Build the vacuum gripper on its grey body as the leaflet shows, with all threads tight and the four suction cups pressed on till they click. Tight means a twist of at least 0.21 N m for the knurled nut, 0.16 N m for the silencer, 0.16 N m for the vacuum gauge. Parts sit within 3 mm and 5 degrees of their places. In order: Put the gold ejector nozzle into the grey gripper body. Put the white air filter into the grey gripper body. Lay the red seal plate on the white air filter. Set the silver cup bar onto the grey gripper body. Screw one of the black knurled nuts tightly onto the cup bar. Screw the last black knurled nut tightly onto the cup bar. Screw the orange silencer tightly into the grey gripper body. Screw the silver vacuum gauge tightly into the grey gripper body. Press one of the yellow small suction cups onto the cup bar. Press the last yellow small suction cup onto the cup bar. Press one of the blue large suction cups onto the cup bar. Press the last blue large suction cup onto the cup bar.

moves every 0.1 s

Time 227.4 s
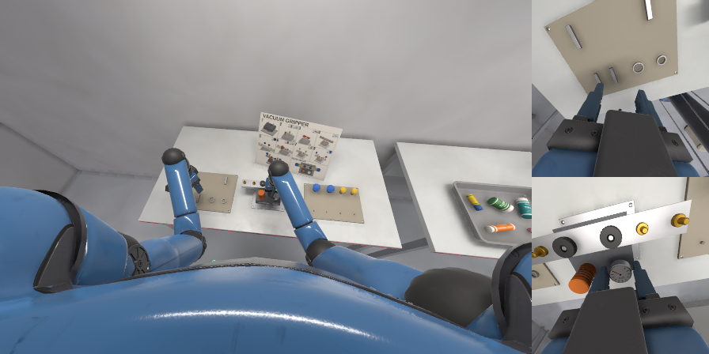C560 R509702339500600500600500497044e540650265 L413694347500600500581500441059e437652272 E506559

R500500500500445500500
R500500500500445500500
R500500500500445500500
R500499500500445500500
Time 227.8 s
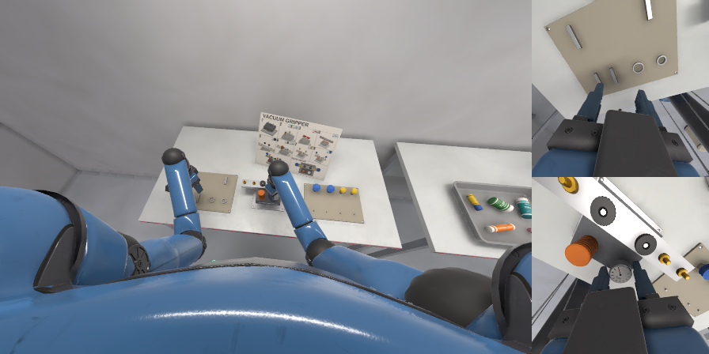C560 R509702339500600500569500572044e540650265 L413694347500600500581500441059e437652272 E506559

R500499500500445500500
R500500500500445500500
R500500499500445500500
R500500499501445500500
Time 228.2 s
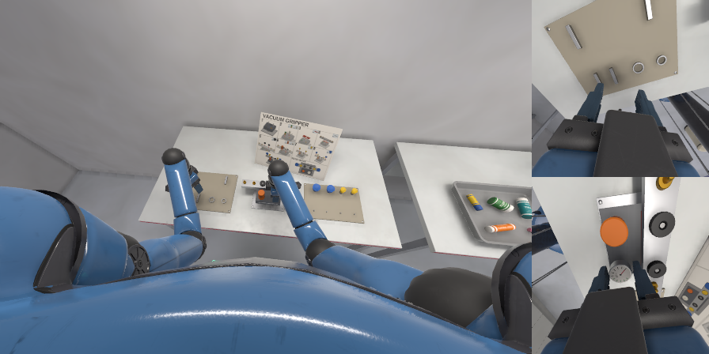C560 R509702339500600500492500600044e540650266 L413694347500600500581500441059e437652272 E506559

R500500500501445500500
R500499500500445500500
R500499500500445500500
R501500500500445500500
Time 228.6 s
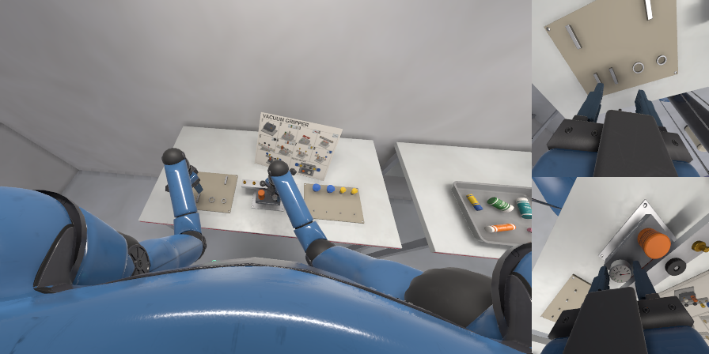C560 R509701339500600500421500561044e540650265 L413694347500600500581500441059e437652272 E506559

R501500500500445500500
R500500500500445500500
R500500500500449500500
R500499500500468500500
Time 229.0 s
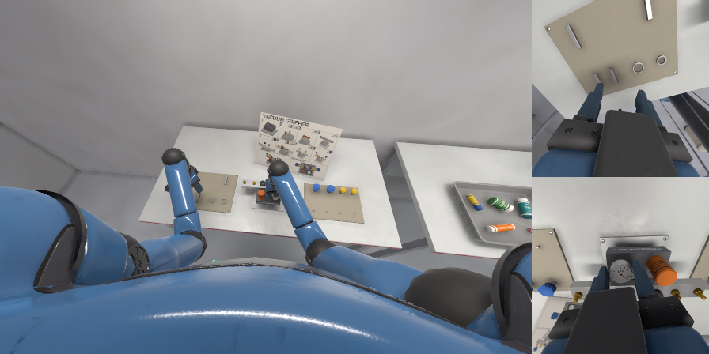C560 R509702339500600500401500489044e540650265 L413694347500600500581500441059e437652272 E506559

hold
hold
R500500499
R500500499500500500460
R500500500500500500460
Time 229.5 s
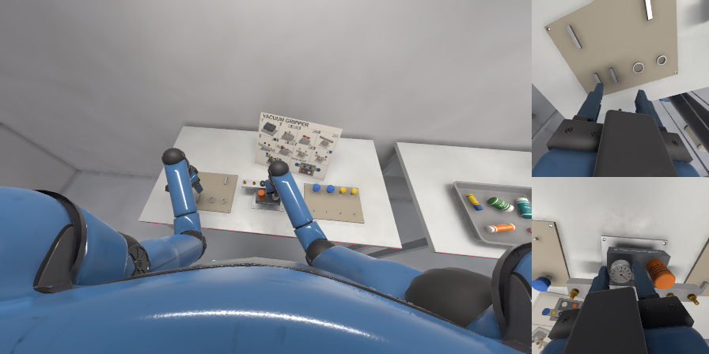C560 R509702339500600500401500485044e540650265 L413694347500600500581500441059e437652272 E506559

R500500500500500500460
hold
R501500500500500500463
hold
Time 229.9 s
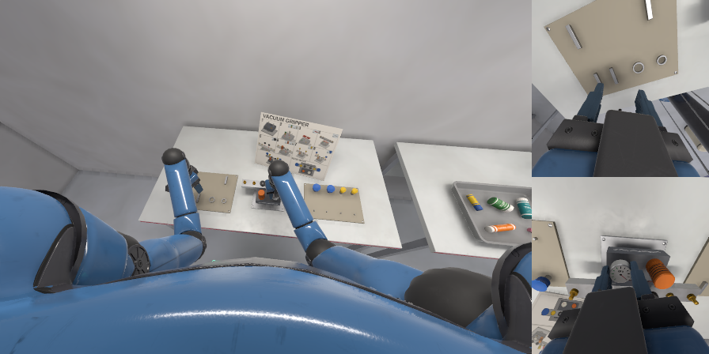C560 R509702339500600500401500485036e541650265 L413694347500600500581500441059e438652272 E506559

R500500500500504500500
R500500500500523500500
R500500500500544500500
R500500500500553500500
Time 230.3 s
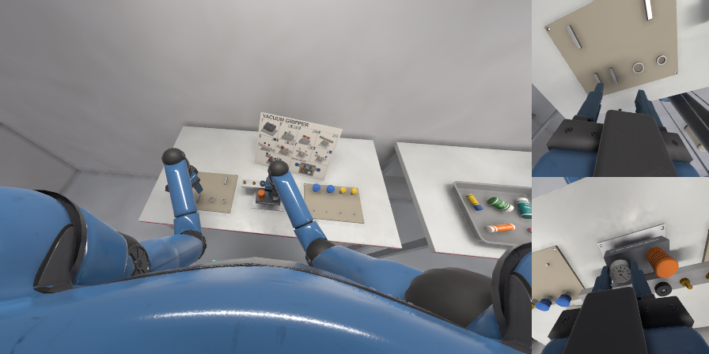C560 R509702339500600500404500529036e540650265 L413694347500600500581500441059e437652272 E506559

R501500500500555500500
R501500500500555500500
R500500500500555500500
R500500500500555500500
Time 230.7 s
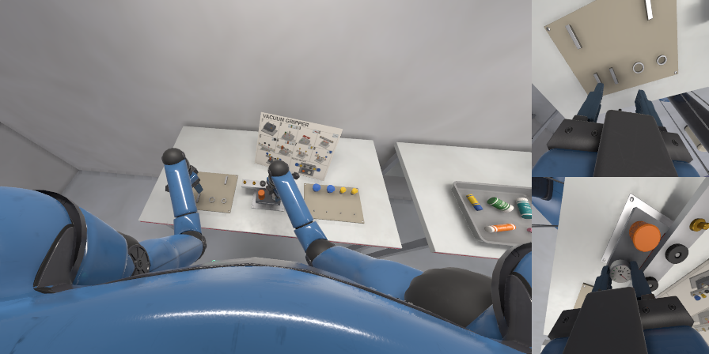C560 R509702339500600500457500590036e541650265 L413694347500600500581500441059e438652272 E506559

R500500500500555500500
R500500500500555500500
R500500500500555500500
R501500500500556500500
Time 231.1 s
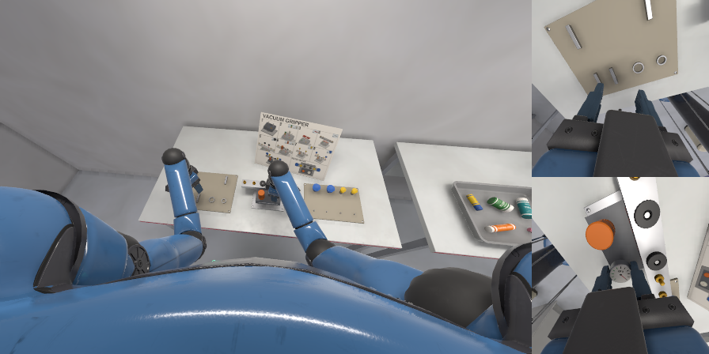C560 R509702339500600500539500592036e540650265 L413694347500600500581500441059e437652272 E506559

R501500500500555500500
R500500500500555500500
R500500500500555500500
R500500500500555500500
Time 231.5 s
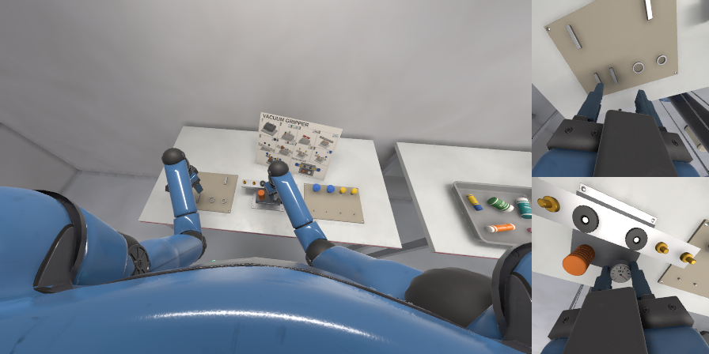C560 R509702339500600500594500533036e540650265 L413694347500600500581500441059e437652272 E506559

R500500500500555500500
R501500500500555500500
R501500500500555500500
R501500500500555500500
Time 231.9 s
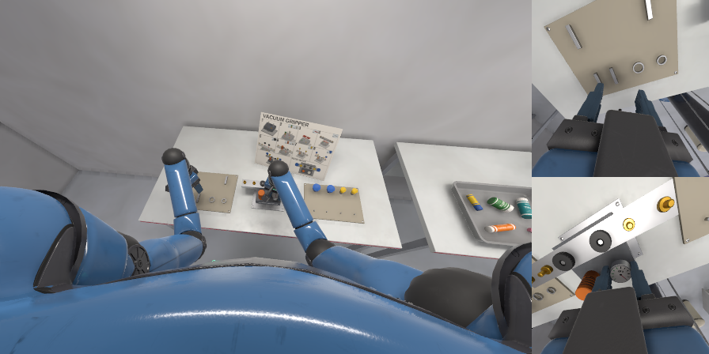C560 R509702339500600500588500452036e541650265 L413694347500600500581500441059e438652272 E506559

R500500500500555500500
R500500500500556500500
R500500500500555500500
R501500500500555500500
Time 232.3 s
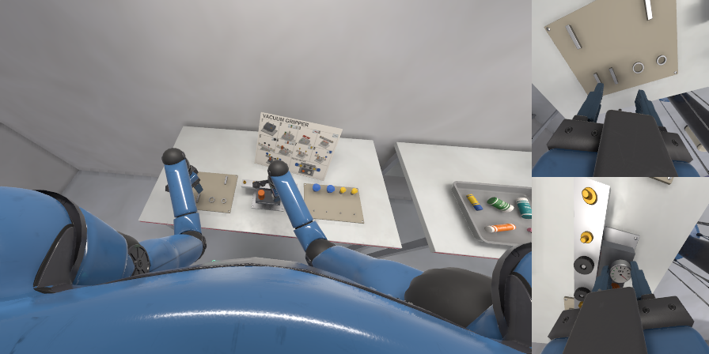C560 R509702339500600500523500403036e540650265 L413694347500600500581500441059e437652272 E506559

R501500500500555500500
R501500500500555500500
R501500500500555500500
R500500500500556500500
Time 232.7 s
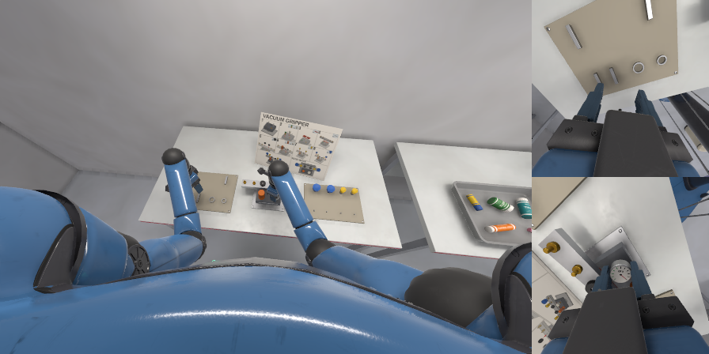C560 R509702339500600500443500418036e541650265 L413694347500600500581500441059e438652272 E506559

R500500500500551500500
R500500500500532500500
hold
hold
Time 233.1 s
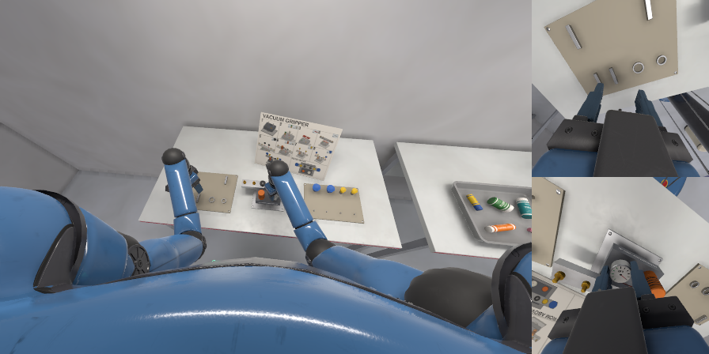C560 R509702339500600500416500446036e540650265 L413694347500600500581500441059e438652272 E506559

hold
R501500500500500500510
R501500500500500500508
hold
hold
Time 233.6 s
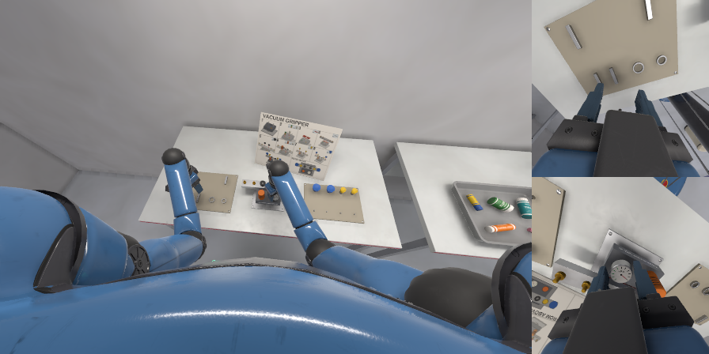C560 R509702339500600500416500446044e540650265 L413694347500600500581500441059e437652272 E506559

R500500499500488500500
R499499499500468500500
R499499500500454500500
R500499500500449500500
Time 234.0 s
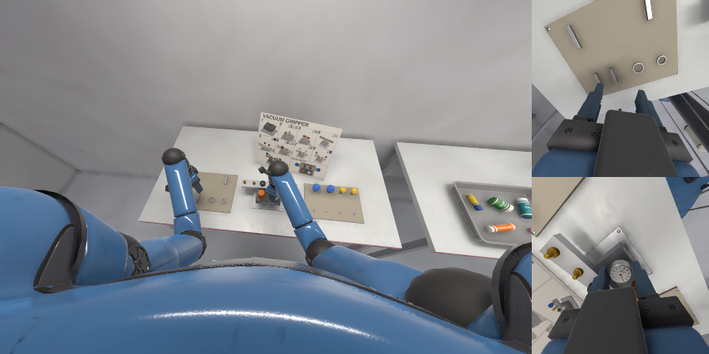C560 R509702339500600500445500416044e540650265 L413694347500600500581500441059e437652272 E506559

R500500500500448500500
R500500500500448500500
R500500500500449500500
R501500500500449500500
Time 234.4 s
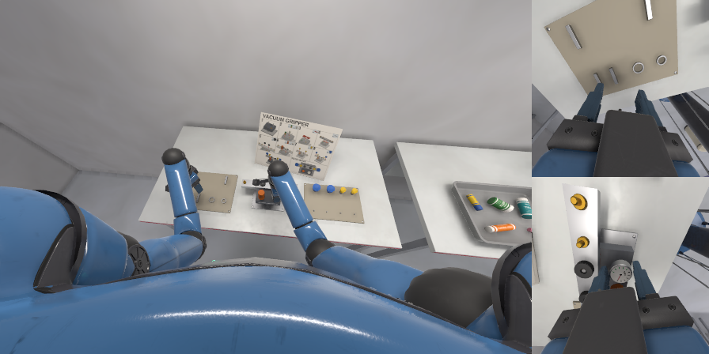C560 R509702339500600500530500405044e540650265 L413694347500600500581500441059e437652272 E506559

R500500500500449500500
R500499500500449500500
R500499500500449500500
R500500499500449500500
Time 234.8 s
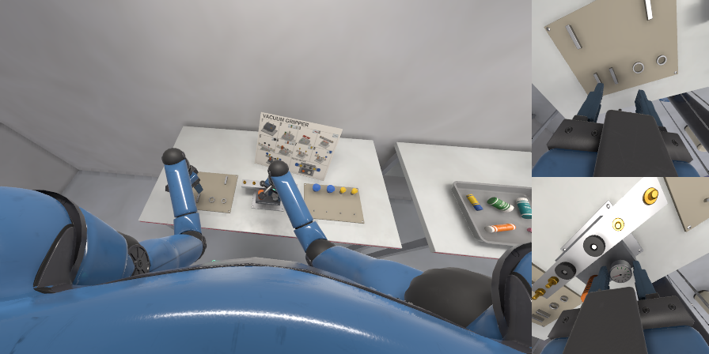C560 R509702339500600500588500453044e540650265 L413694347500600500581500441059e437652272 E506559

R500500499500449500500
R500500500500448500500
R500500500499448500500
R500499500500449500500
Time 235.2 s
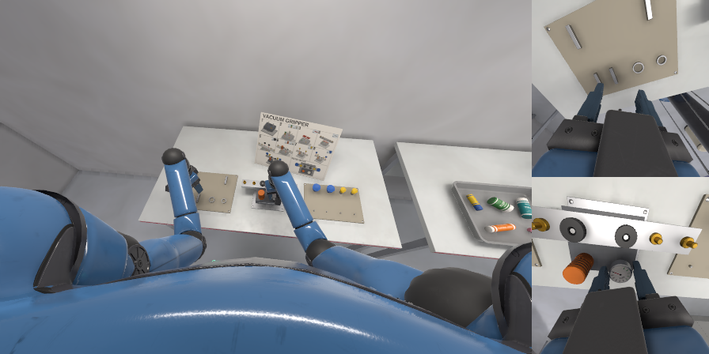C560 R509702339500600500596500529044e540650265 L413694347500600500581500441059e437652272 E506559

R500499500500449500500
R500500500500449500500
R500500500500449500500
R500500500500449500500
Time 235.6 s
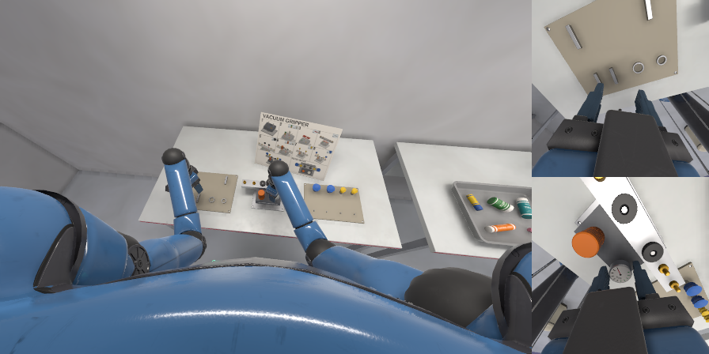C560 R509702339500600500548500588044e540650265 L413694347500600500581500441059e437652272 E506559

R500500500500448500500
R500500500500448500500
R500500499500449500500
R500499499500449500500
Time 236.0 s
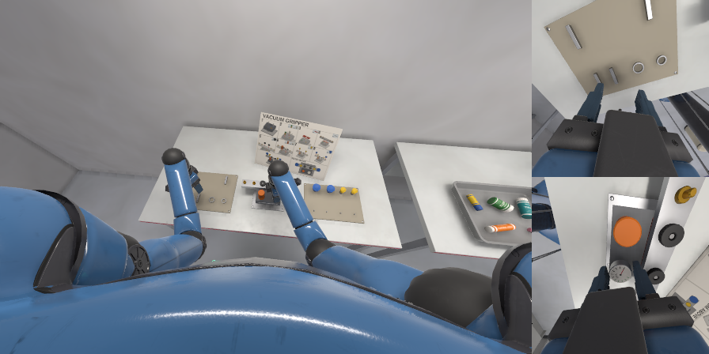C560 R509702339500600500481500598044e540650265 L413694347500600500581500441059e437652272 E506559

R500499500500449500500
R500500500501449500500
R500500500501449500500
R500500500500448500500
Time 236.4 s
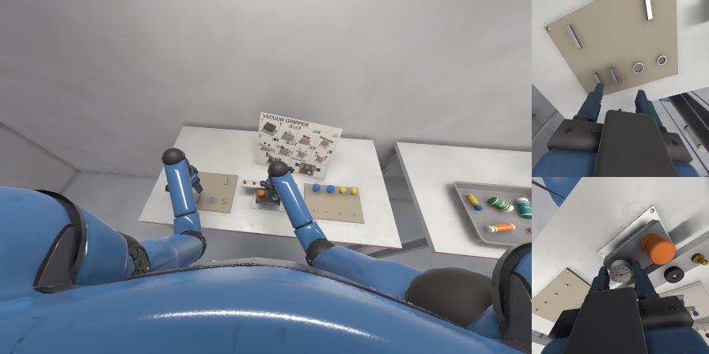C560 R509702339500600500412500548044e540650265 L413694347500600500581500441059e437652272 E506559

R500499500500449500500
R501500500500449500500
R501500500500460500500
R500500500500481500500
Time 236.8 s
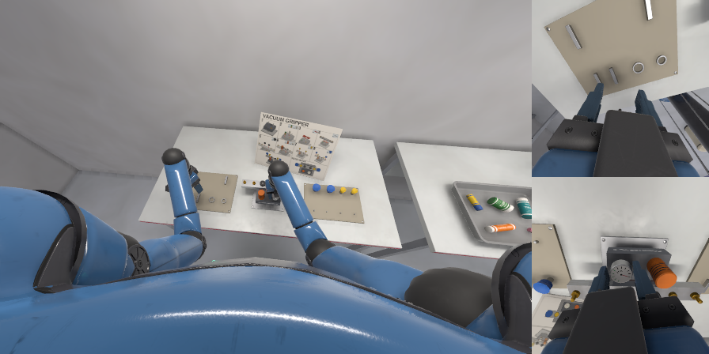C560 R509702339500600500401500486044e540650265 L413694347500600500581500441059e437652272 E506559

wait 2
R500499500500500500460
R500499500500500500460
R500500500500500500460
R500500499
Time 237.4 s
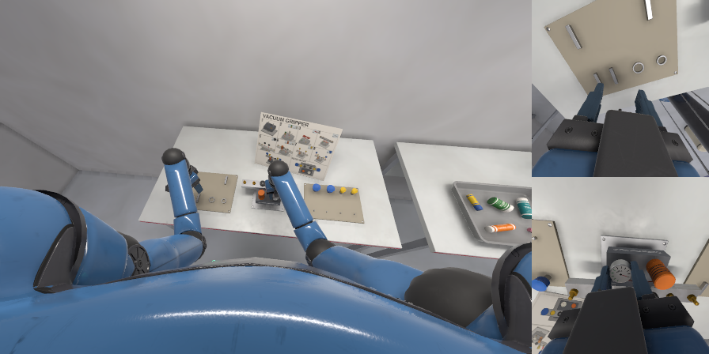C560 R509702339500600500401500484038e540650265 L413694347500600500581500441059e437652272 E506559

R500500499500500500463
hold
R501500499500504500500
R501500499500522500500
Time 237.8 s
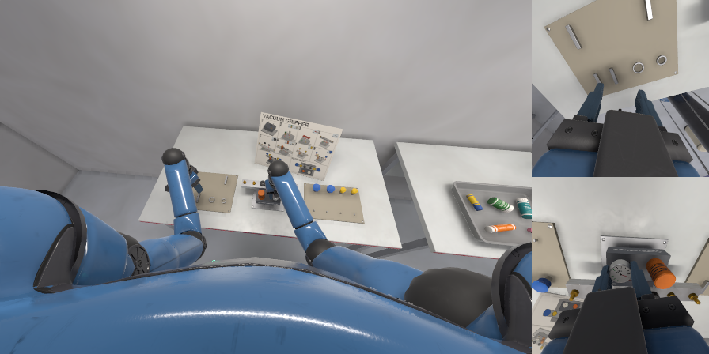C560 R509702339500600500400500491036e540650265 L413694347500600500581500441059e438652272 E506559

R500500499500540500500
R500500499500549500500
R500500499500550500500
R500500499500551500500
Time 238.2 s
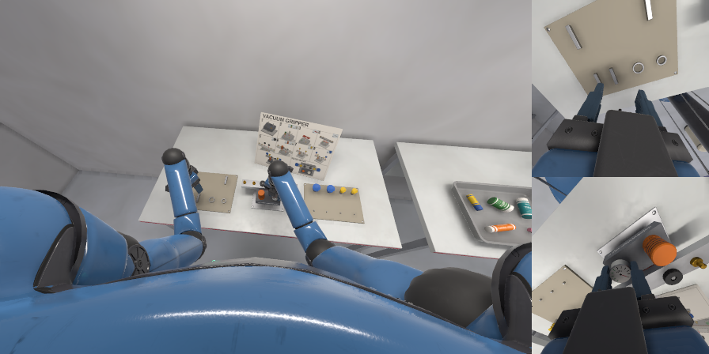C560 R509702339500600500420500560036e540650265 L413694347500600500581500441059e437652272 E506559

R500500499500550500500
R500500500500550500500
R500500500500551500500
R500500500500551500500
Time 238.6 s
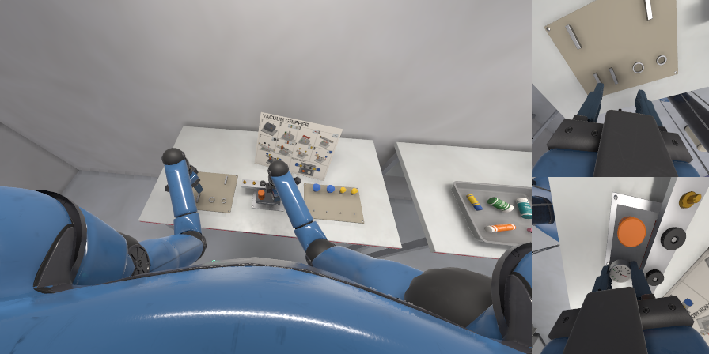C560 R509702339500600500484500599036e540650265 L413694347500600500581500441059e437652272 E506559

R500500500500550500500
R500500500500550500500
R500500500500551500500
R500500500500551500500
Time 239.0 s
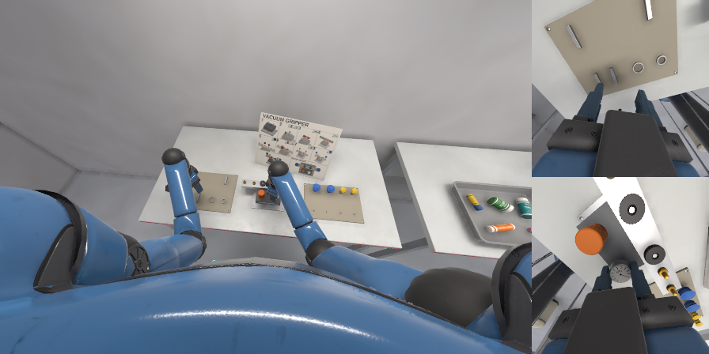C560 R509702339500600500556500583037e540650265 L413694347500600500581500441059e437652272 E506559

R500500500500551500500
R500500500500552500500
R500500500500549500500
R500500500500532500500
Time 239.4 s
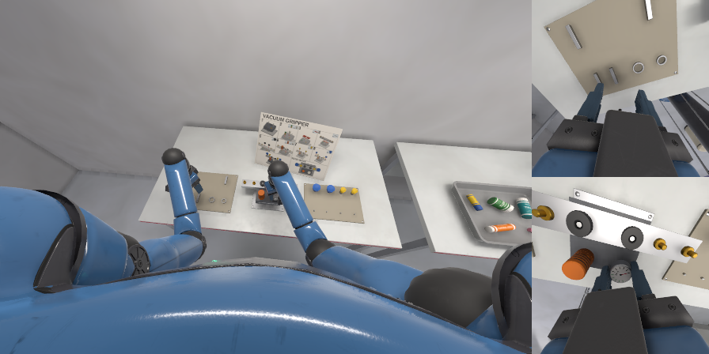C560 R509702339500600500596500528037e540650265 L413694347500600500581500441059e437652272 E506559

hold
R501499500500503500500
hold
R500499500500502500510
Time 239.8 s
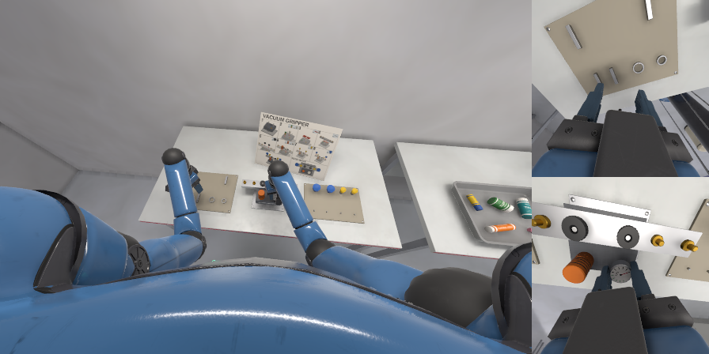C560 R509702339500600500597500524036e541650265 L413694347500600500581500441059e438652272 E506559

R500499500500502500508
hold
hold
hold
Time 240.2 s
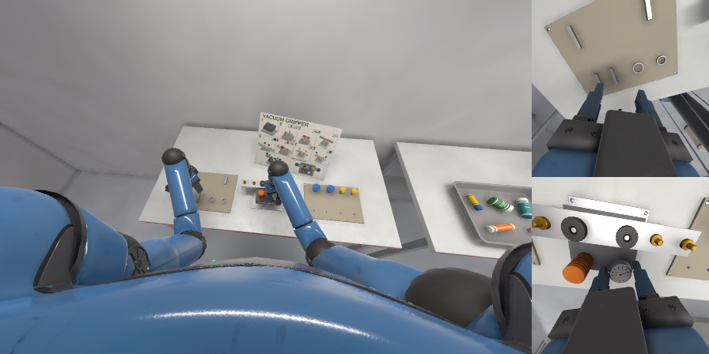C560 R509702339500600500598500522044e540650265 L413694347500600500581500441059e437652272 E506559

hold
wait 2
R501489499500500500504
R504479500500498500500
R519480504500492500500
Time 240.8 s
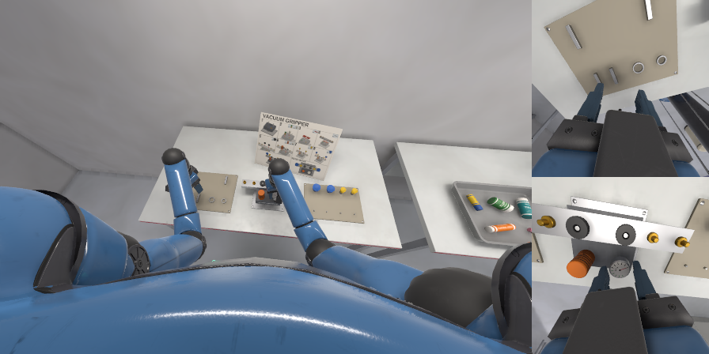C560 R510697339500600500597500523044e540650266 L413694347500600500581500441059e437652272 E506559

R535487506500486500500
R544494507500483500500
R547498508500482500500
R547500508500482500500
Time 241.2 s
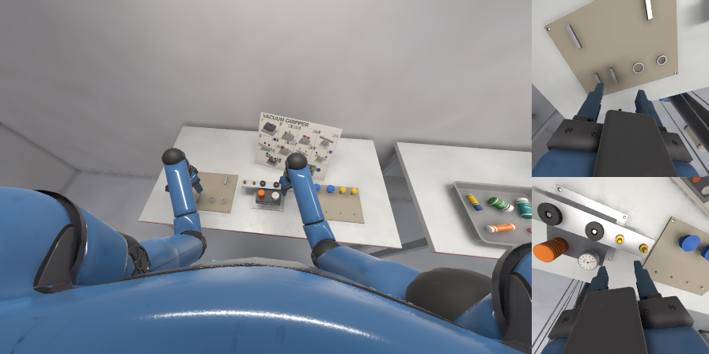C560 R528694342500600500589500546048e546651265 L413694347500600500581500441059e437652272 E506559

R547500508500482499500
R547501508500482499500
R546502508500481499500
R547506508500481499500
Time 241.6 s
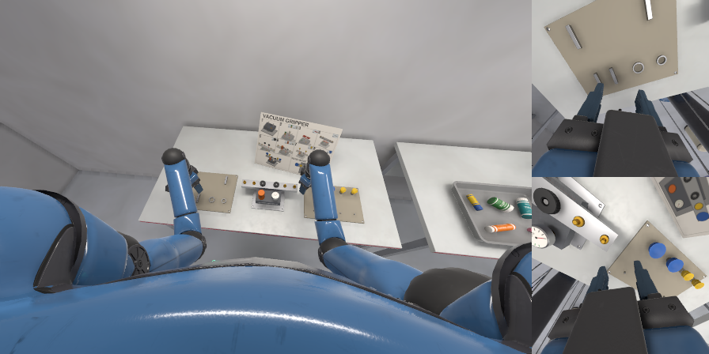C560 R548694345500600500573500569048e551651267 L413694347500600500581500441059e438652272 E506559

R547509508500482500500
R547511508500482500500
R547513508501481499500
R547514508501481499500
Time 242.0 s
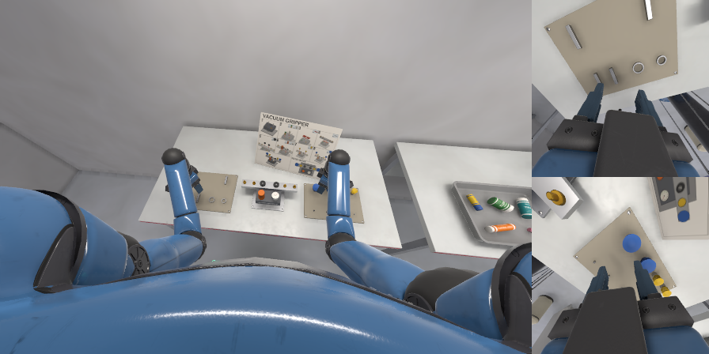C560 R566699348499600500554501584048e557649270 L413694347500600500581500441059e437652272 E506559

R547513508500482499500
R546513508500482499500
R545513508501482500500
R540511507501484500500
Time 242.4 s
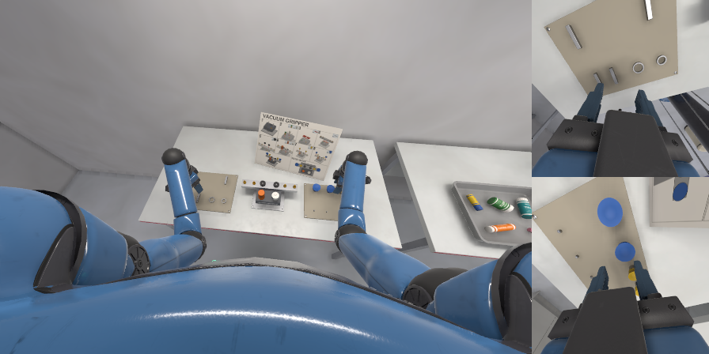C560 R590705352499600500525500597048e565646276 L413694347500600500581500441059e438652272 E506559

R533509506500487499500
R522506504500491499500
R512503502500495500500
R505500501
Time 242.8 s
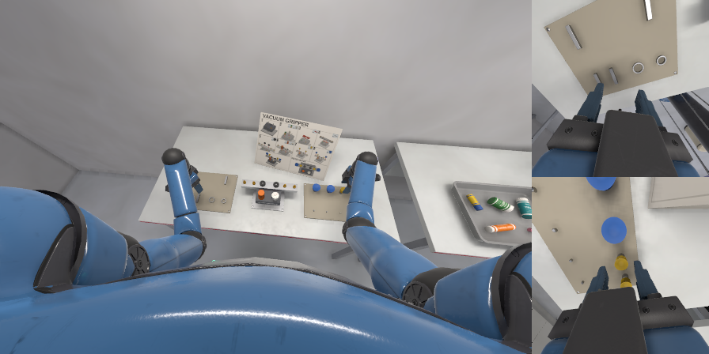C560 R600709354499600500511501599048e570643280 L413694347500600500581500441059e437652272 E506559

R501499500501499499500
R500500500
R500501500500500500500
hold
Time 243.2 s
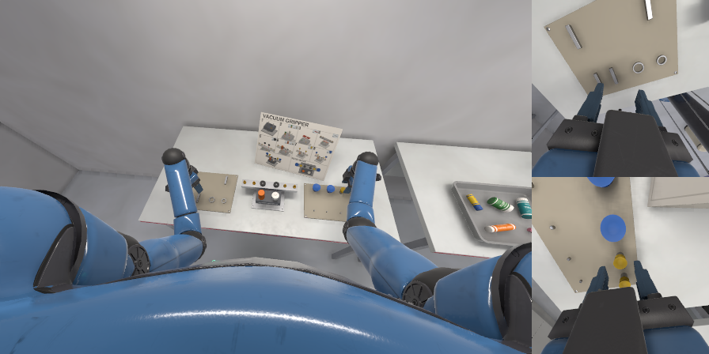C560 R601709354500600500510500600048e570643281 L413694347500600500581500441059e438652272 E506559

hold
R500508500
R499516500
R499521500
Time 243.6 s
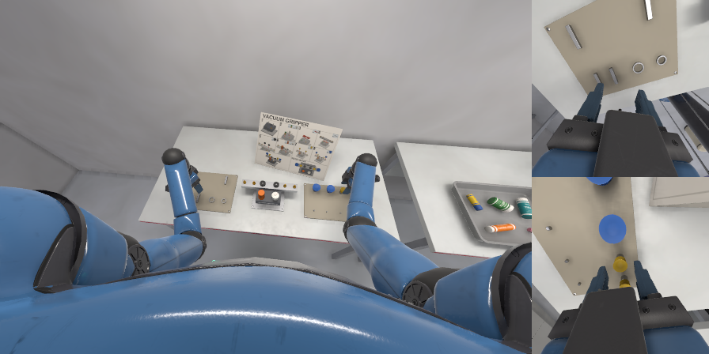C560 R601712354500600500510500600048e570642281 L413694347500600500581500441059e437652272 E506559

R500522500
R500517500
R500510500
R500505500
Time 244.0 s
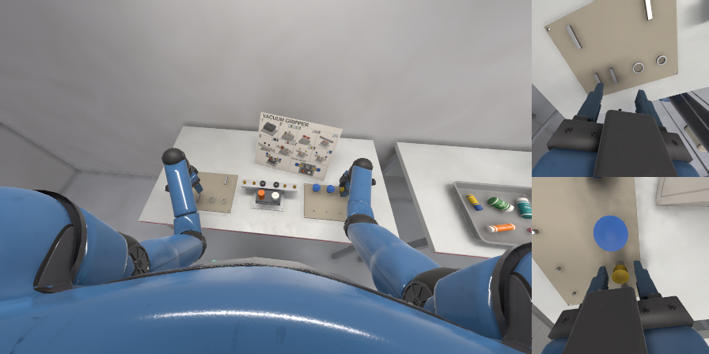C560 R600720354500600500510500600048e571641283 L413694347500600500581500441059e437652272 E506559

R500502500
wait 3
R500500499500500500460
R500500499500500500460
R500500500500500500460
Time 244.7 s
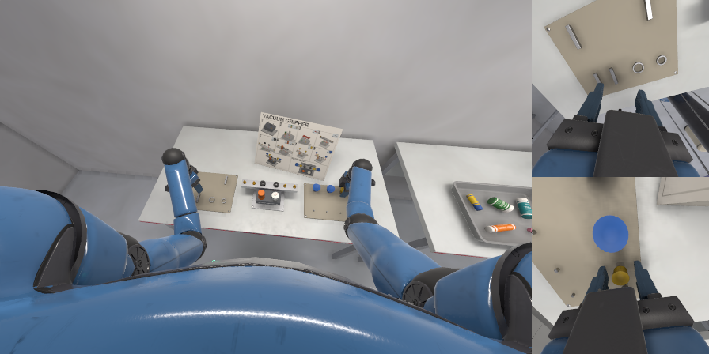C560 R600721354500600500510500600048e571641283 L413694347500600500581500441059e437652272 E506559

hold
R500500500500500500460
R500500500500500500472
hold
hold
